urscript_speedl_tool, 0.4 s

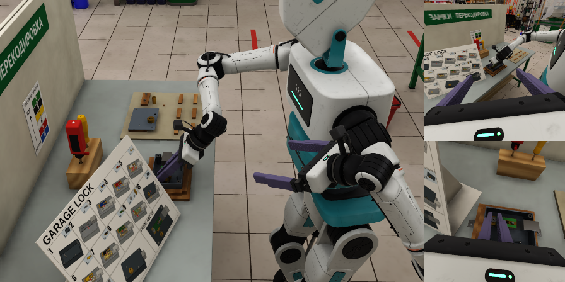R -159 995 1170, -64 77 1, 2 0 100, 15. L 155 724 903, -64 41 65, 67 -13 74, 128. Base. Camera 1043, 0 59 81, 100 0 0

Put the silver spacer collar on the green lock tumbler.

speedl(in_tool([0.000, 0.000, -0.001, 0.00, 0.00, 0.00]), a=5) # right
rq_move(200) # right
speedl(in_tool([0.000, 0.000, 0.000, 0.00, 0.00, 0.00]), a=5) # left
rq_move(0) # left
set_base([0.000, 0.000, 0.000])
